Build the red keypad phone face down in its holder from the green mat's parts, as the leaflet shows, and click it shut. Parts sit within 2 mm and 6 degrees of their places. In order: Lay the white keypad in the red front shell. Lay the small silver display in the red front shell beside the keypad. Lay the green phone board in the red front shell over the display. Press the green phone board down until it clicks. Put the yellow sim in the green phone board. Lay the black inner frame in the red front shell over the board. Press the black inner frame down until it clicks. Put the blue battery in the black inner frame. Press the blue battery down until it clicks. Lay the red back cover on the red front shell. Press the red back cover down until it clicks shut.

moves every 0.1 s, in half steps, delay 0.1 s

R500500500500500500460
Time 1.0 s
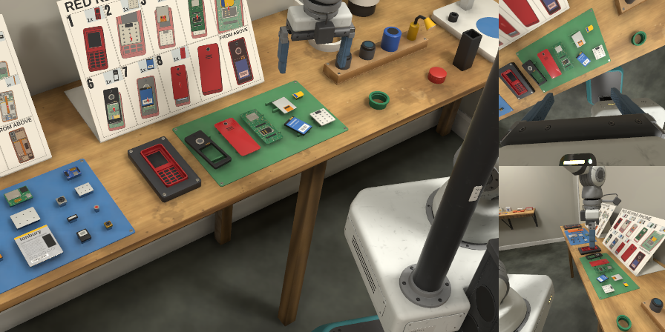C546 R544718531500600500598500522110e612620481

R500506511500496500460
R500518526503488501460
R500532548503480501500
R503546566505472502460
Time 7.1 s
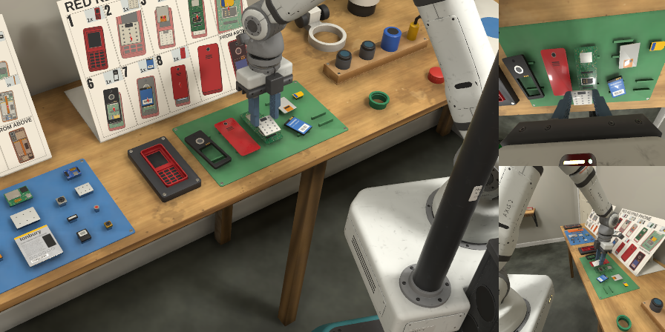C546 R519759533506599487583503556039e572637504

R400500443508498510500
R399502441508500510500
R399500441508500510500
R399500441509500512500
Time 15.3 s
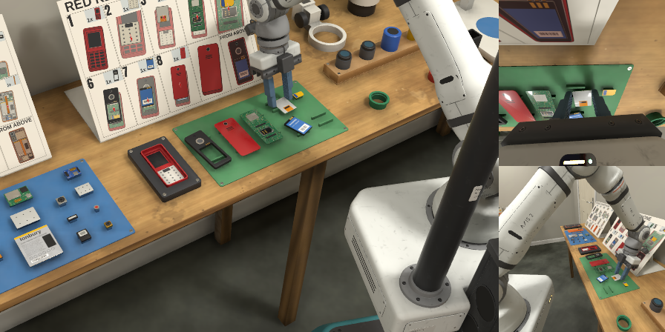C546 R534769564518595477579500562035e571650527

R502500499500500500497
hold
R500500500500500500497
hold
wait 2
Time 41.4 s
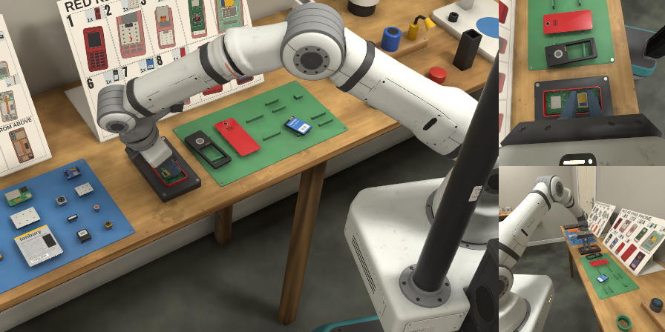C546 R477767507536590524555500416019e537666484

R493498499480500532500
R493500499478500532500
R493500499478502532500
R491498499478502530500
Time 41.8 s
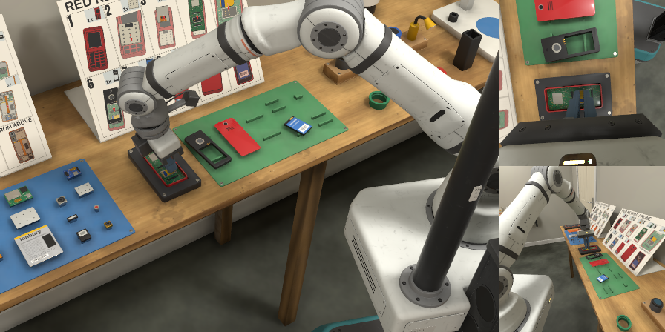C546 R476766507516598511555500416006e544657488

R493496499481494527500
R496498500488456518500
R498500501494416507500
R500500500498392501500
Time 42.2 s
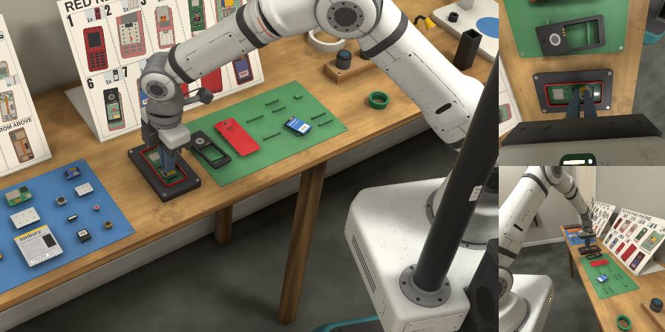C546 R474766506500600500569500428006e548653490

R500500500498386501500
R502498499498386501500
R500498500500386500500
R500500500500386500500
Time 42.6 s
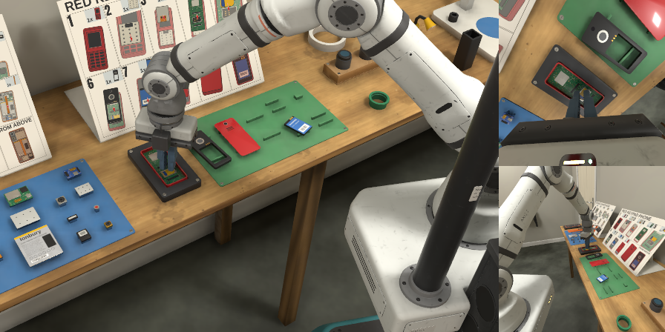C546 R474766506500600499600500498006e548653491

R499502498500394500500
R500506500500430500500
R500512500500470500500
R500514500
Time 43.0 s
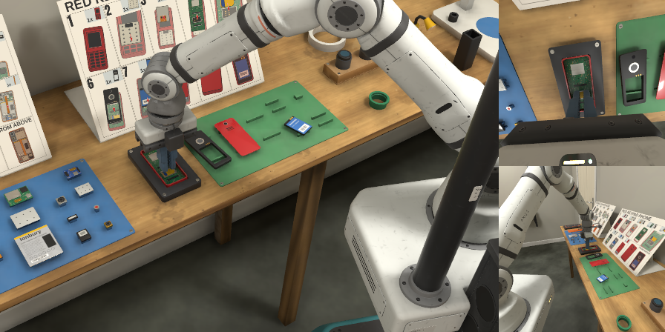C546 R474767506500600500583500555006e547653491

R500510500
R500504500
hold
hold
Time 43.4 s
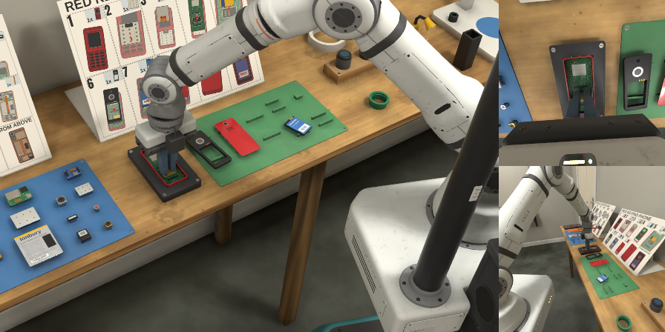C546 R474768506500600500583500556006e547654491

R500480500
R505460507500500500540
R526458533497496499540
R553474563497490497540
R568488583495488498540
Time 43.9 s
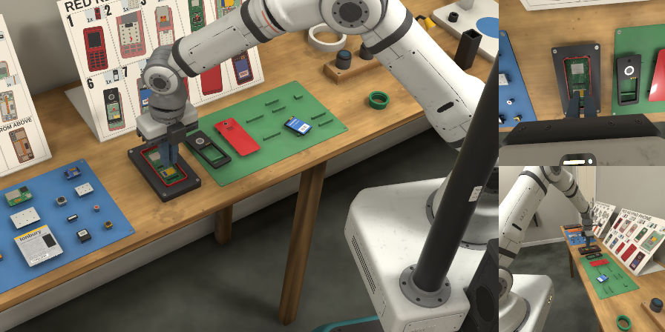C546 R478762510501600499582500557013e552649493

R569494580497488497535
R556502564497492497500
R537508545499494496500
R518508523499496498500
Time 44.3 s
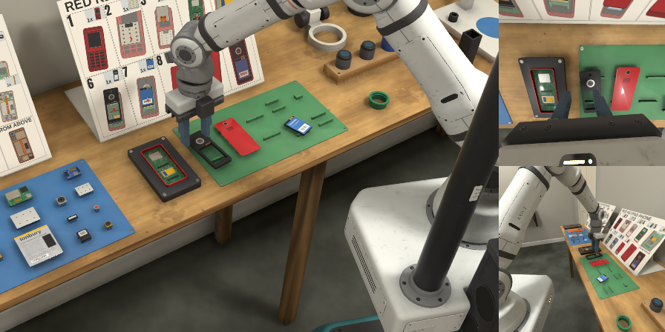C546 R490761525502600496578500563049e557647501

hold
R502500499
hold
hold
R500514500
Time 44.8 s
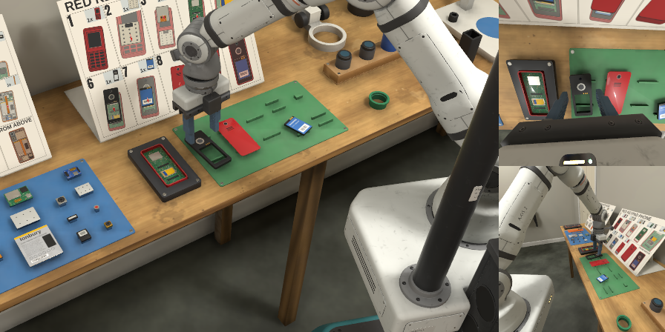C546 R491762527503600496577500564053e557647501

R499528498500502500500
R499534498
R499524498
R500512500
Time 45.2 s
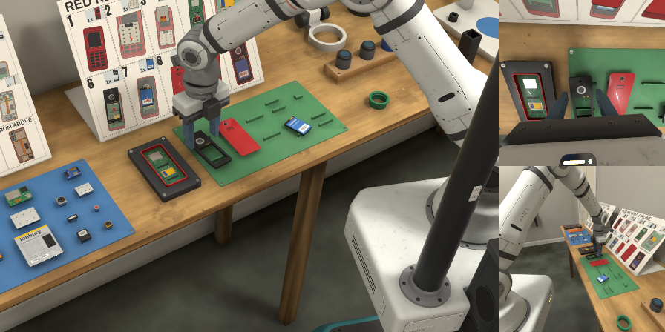C546 R491767527503600496578500563053e555649502

hold
hold
R500500500501500502497
hold
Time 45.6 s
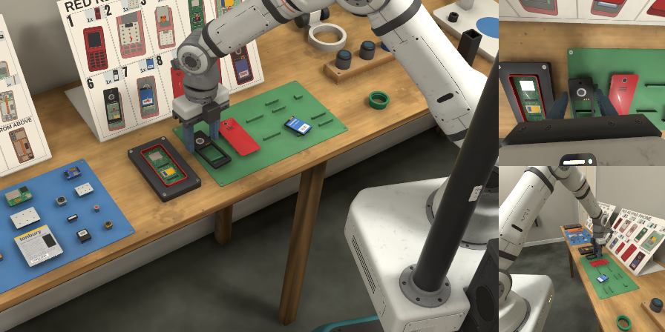C546 R491768527503600496578500563053e555649502

R500500500500500500500
R500498500500500500497
hold
R500498500500500500497
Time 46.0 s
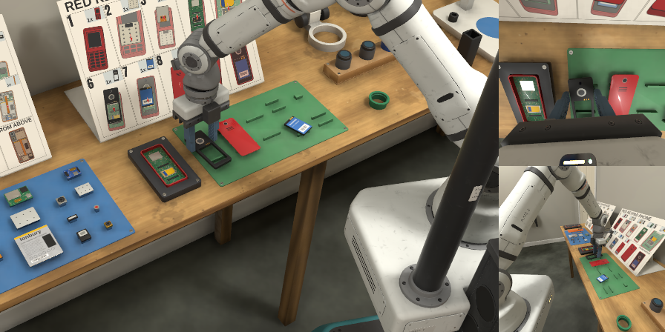C546 R491768527502600497578500563047e555649502

R500500500
R500500500500500500497
R500500500
R500500500500500500497
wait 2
R500480500500500500497
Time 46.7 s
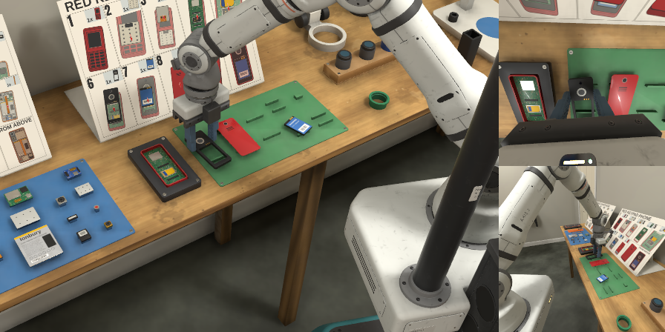C546 R491768527503600496577500563044e555649502

R494462496
R467450483500504504500
R438458464501508508500
R415478450500510511500
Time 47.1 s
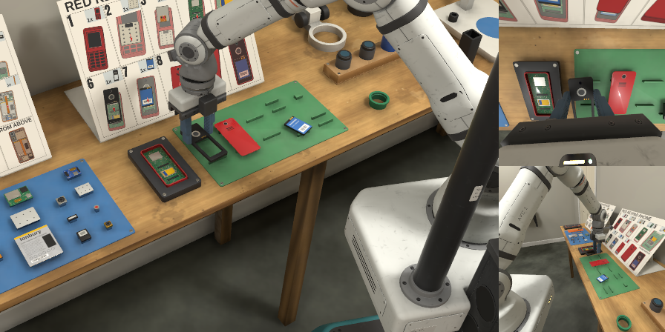C546 R485760524500600496579502561044e556647499

R409498446500512511500
R425514457500510511500
R447520470501506508500
R475514486
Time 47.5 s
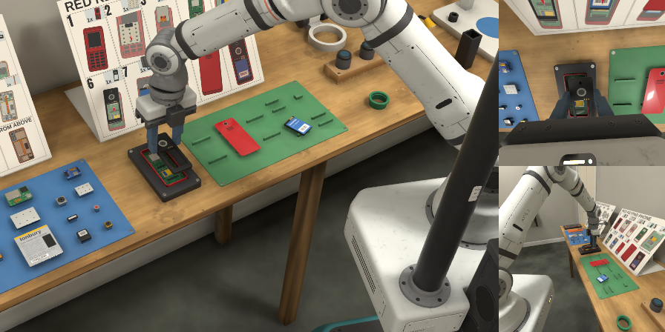C546 R470761515493600497583507556044e549652495

R491506495
hold
hold
hold
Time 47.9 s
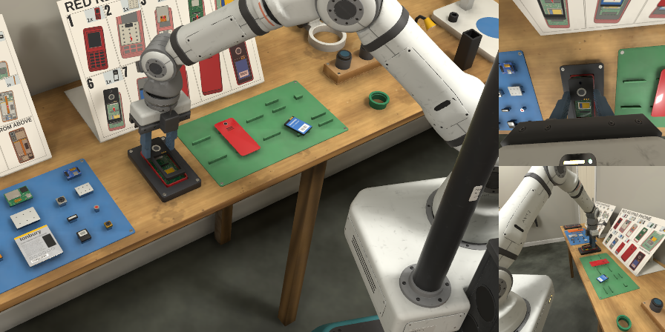C546 R469762514492600497583508556044e548653495

R500508500498502501500
R500514500
R501516502
R501510502
hold
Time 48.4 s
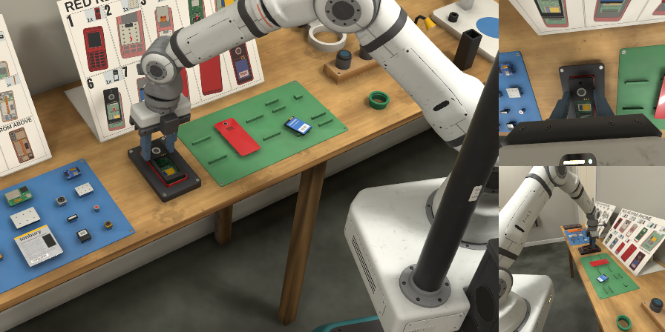C546 R469764514492600496583509555044e548654495

R502502499
hold
R504500500502500499500
R503502501504500494500
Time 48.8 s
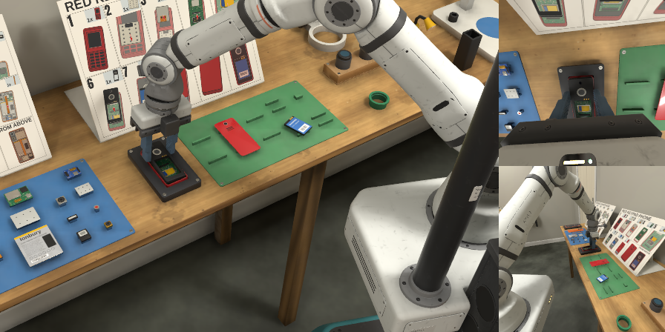C546 R469765514492600497583508555044e548654495

R502502499506500489500
R501502497506500489500
R501500497506500493500
R503500497
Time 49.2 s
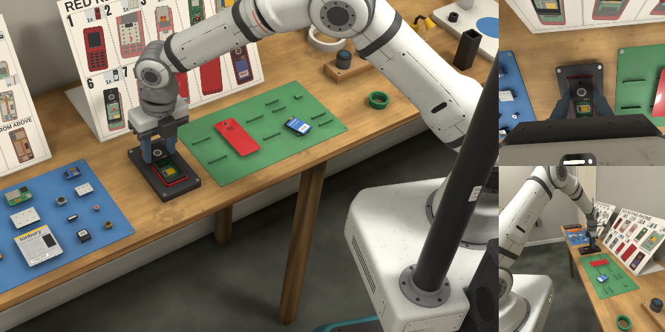C546 R470765514499600501583501555044e546656494

hold
R501502497
R499504498
hold
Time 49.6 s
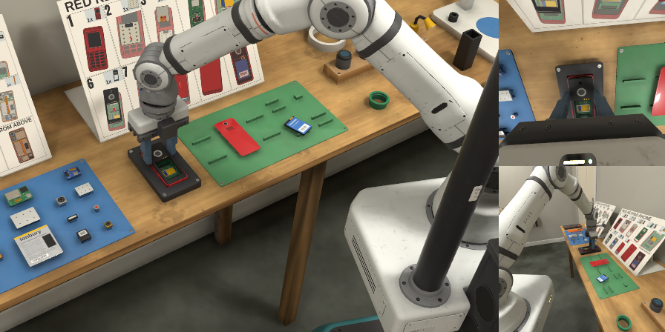C546 R470766514499600501583500555044e546656494

hold
R502500499
hold
hold
R502500499499500498507
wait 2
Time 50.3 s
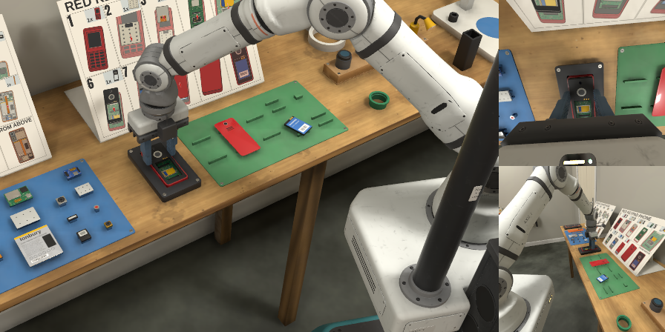C546 R470766514499600501583500555045e545656494

hold
R500498500
R499494498
R501494497498500501463
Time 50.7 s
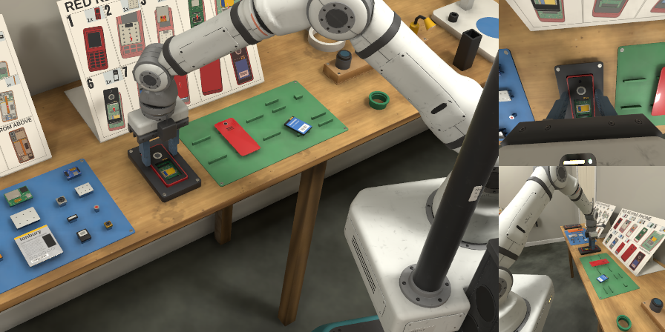C546 R470766513500600501583500555051e545656494

R503496497
R503498497
R502498495499500498500
R502502495
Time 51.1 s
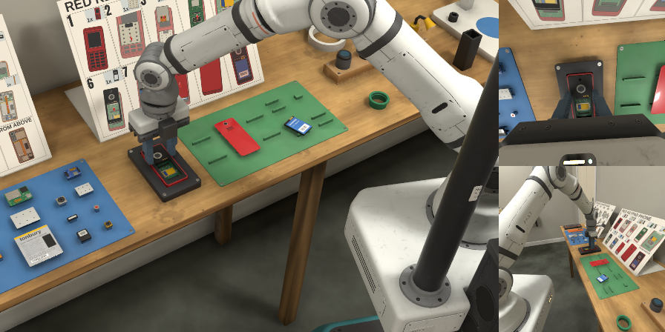C546 R470765513500600500583500555030e546656493

R503510497
R502512499
hold
R500504500
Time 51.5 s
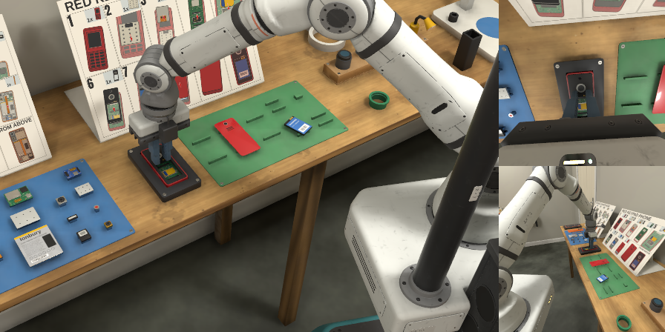C546 R471766512500600500583500555014e545656493

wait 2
R500514500
R500524500
R500532500
R502540499
R502542499
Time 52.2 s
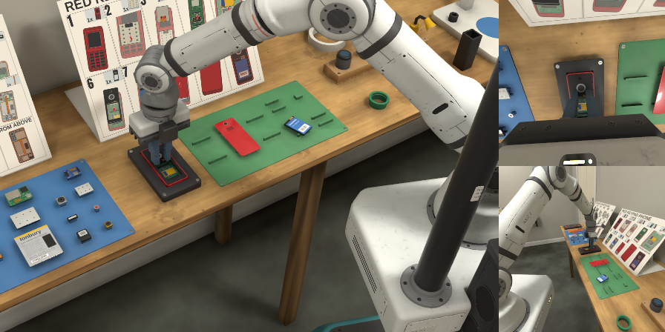C546 R471767512500600500583500555014e545656494

R500540500
R500532500
R500522500
R500512500
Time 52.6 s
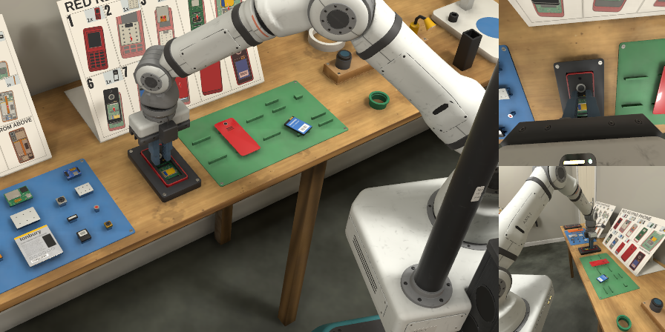C546 R471767512500600500583500555014e545657493

R500504500
R500502500
hold
hold
R507482501
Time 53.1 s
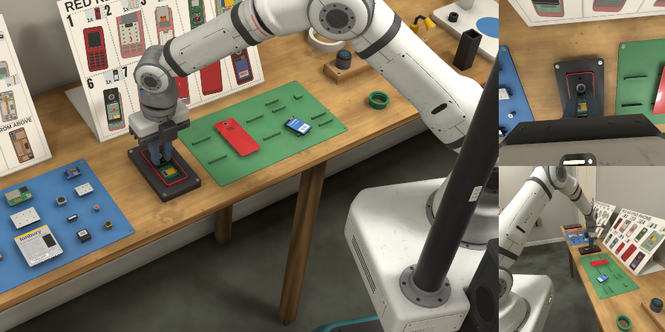C546 R471767512500600500583500555014e545656493

R518464508497498499528
R551464525497494499500
R584484542497488499500
R602496552497486497500
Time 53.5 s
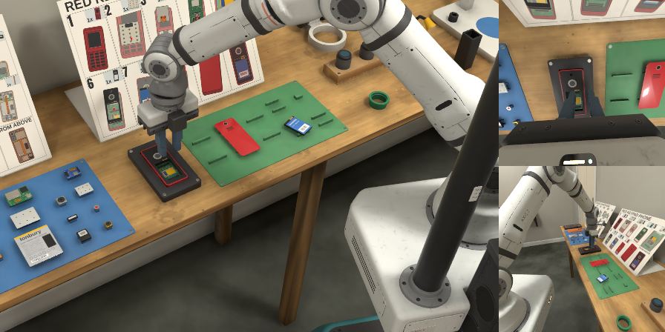C546 R480761517501600499581500559032e552649495

R606498550497484497500
R606498550497486497500
R606498550499486496500
R604498551499486496500
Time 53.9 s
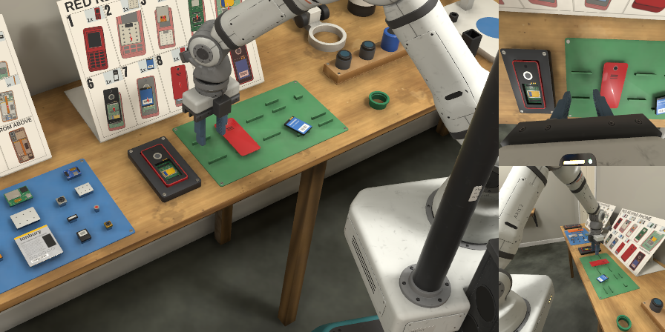C546 R501761527502600497575500566042e563641500

R604500551497484497500
R604500551496484495500
R606498550496486495500
R604498551499486496500
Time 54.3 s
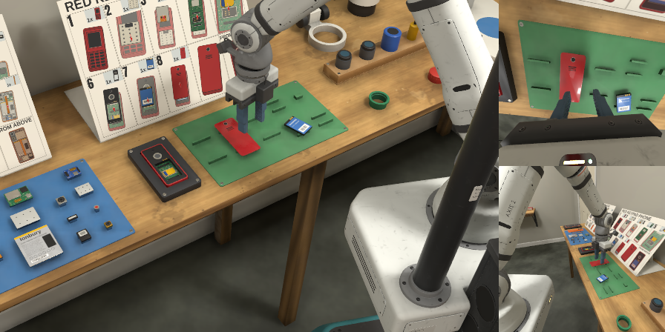C546 R522761538505600495567501574042e574636505

R602500550499486496500
R583506540499488496500
R556510527499492496500
R529508512499496498500
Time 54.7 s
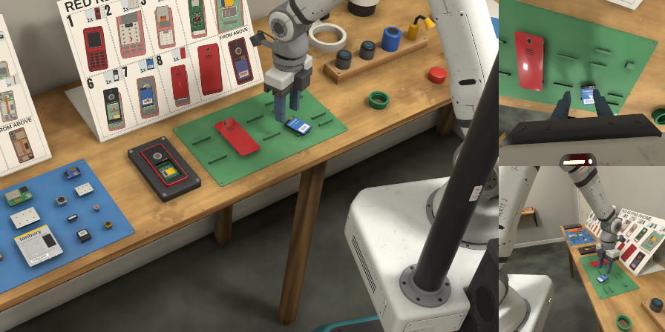C546 R539762546507600494561501579042e581634509

hold
hold
hold
hold
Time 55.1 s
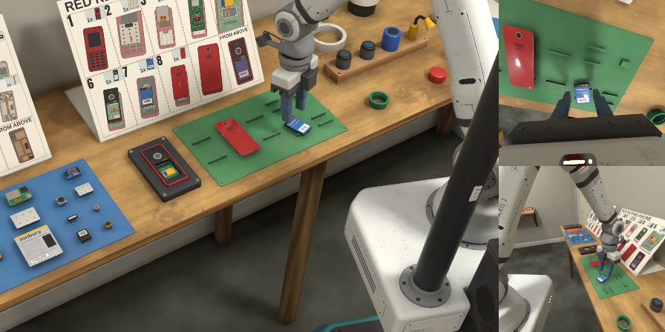C546 R540762547508600494560500580042e581634510

R500514500
R501528502
R501532502
R500524500
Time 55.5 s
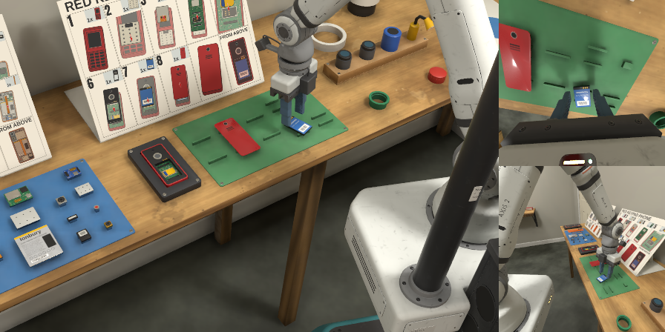C546 R540767547508599494560500580042e579636512

R499514498
hold
hold
R500498500500500500497
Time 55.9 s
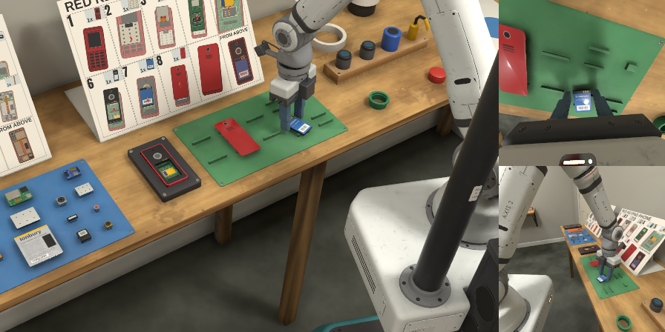C546 R540768547508600494560500580042e578637512

hold
hold
R500500500500500500497
hold
R500500500500500500497
